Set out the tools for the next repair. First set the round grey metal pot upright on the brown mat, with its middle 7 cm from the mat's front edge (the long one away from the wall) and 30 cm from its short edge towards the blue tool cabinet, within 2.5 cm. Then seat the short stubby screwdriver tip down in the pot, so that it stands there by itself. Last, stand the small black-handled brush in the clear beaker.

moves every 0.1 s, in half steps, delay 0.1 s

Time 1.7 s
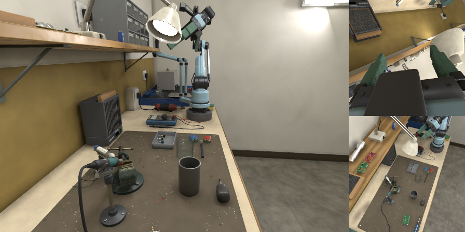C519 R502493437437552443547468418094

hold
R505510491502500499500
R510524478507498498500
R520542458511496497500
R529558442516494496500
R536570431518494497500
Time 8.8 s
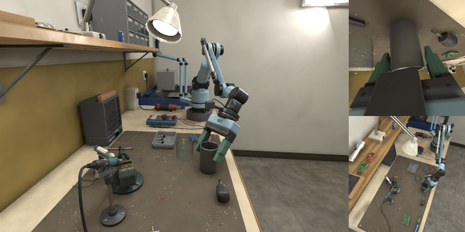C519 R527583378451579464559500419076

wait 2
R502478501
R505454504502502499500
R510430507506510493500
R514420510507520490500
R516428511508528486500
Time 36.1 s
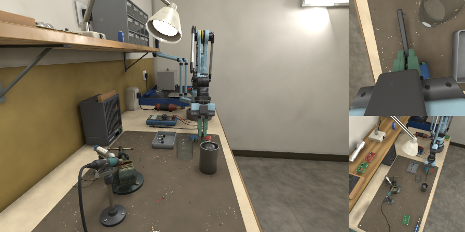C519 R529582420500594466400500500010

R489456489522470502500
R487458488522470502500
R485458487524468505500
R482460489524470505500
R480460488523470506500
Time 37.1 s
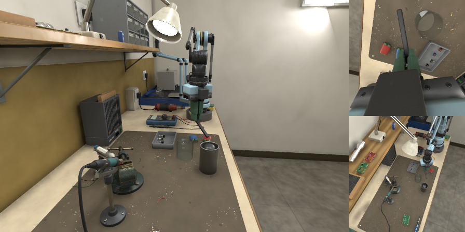C519 R521562413496600507413500450010

R477474485521470514500
R480476484520470516500
R478480483520470516500
R478482483518472517500
R478484483517470519500
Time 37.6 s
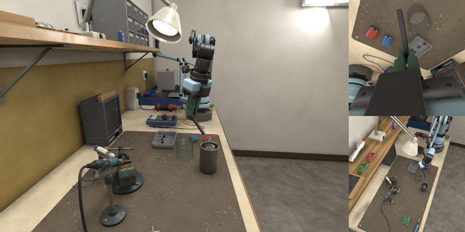C519 R515557410480596521429500430010

R480486484516470519500
R480490484515470521500
R480492484515470521500
R480492484513470522500
R480494484513470522500
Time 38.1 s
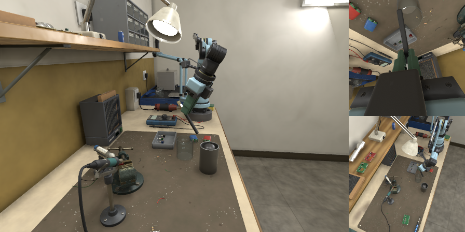C519 R510554406457587525449500414010

R481496484511472522500
R483498485509476521500
R487498486506480516500
R492498492505486512500
R495500496
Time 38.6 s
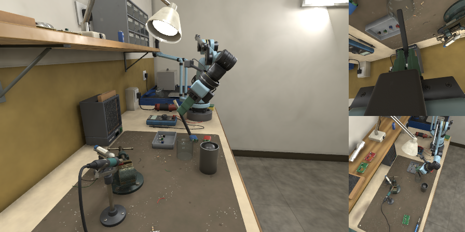C519 R506553402440577521467500406010

R498500499499498502500
hold
hold
hold
R502522501
R504546499
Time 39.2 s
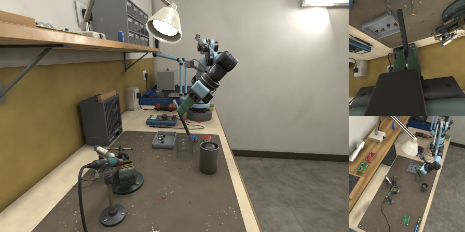C519 R506553402439577521468500405010

R502562499
R502568501
R500566500
R500560500
R500544500
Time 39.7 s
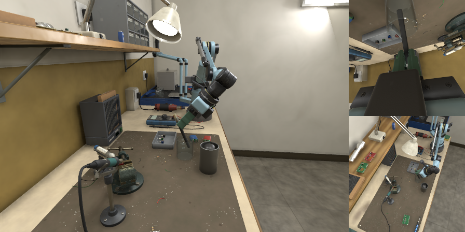C519 R506569402439577521468500405010

R500530500
R500514500
R500506500
hold
hold
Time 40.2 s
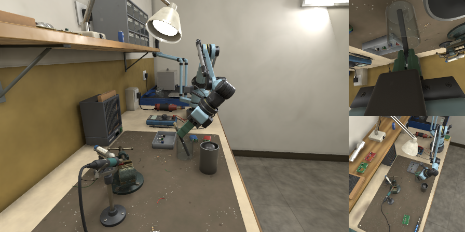C519 R506574402439577521468500405010

hold
R500498500500500500524
hold
R500500500
hold
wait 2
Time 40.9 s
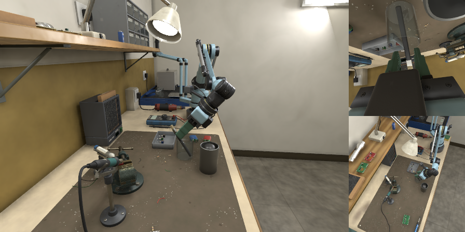C519 R506574402439577521468500405034

R504490499
R511474497
R520450495
R524430496
R524416503500500500540
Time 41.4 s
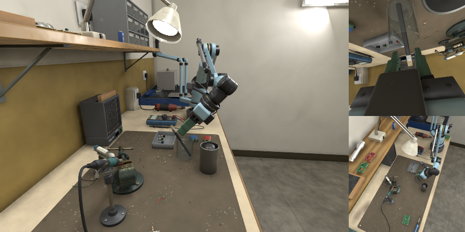C519 R509568402439577521467500405034

R523412508500500500540
R518422511500500500540
R509442511500500500540
R504464509502500501540
R501484504502500501539
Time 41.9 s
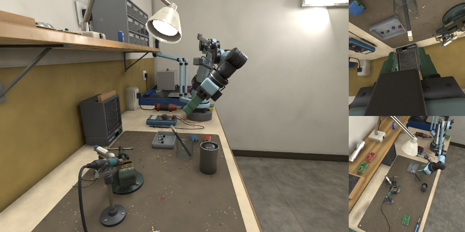C519 R513549404440577521468500405062

hold
hold
hold
hold
hold
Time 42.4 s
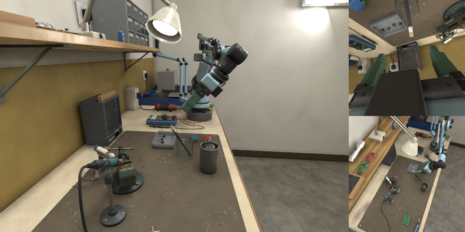C519 R513548404439577521468500405094

hold
hold
hold
hold
hold
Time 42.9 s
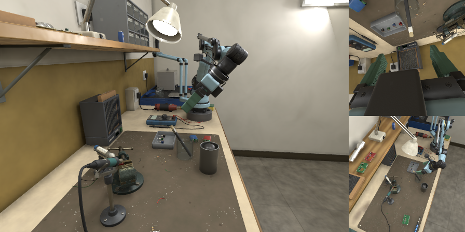C519 R513548404439577521468500405094

hold
hold
hold
hold
hold
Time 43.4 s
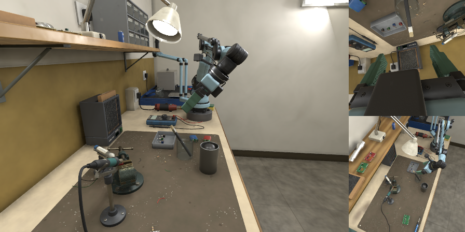C519 R513548404439577521468500405094

done
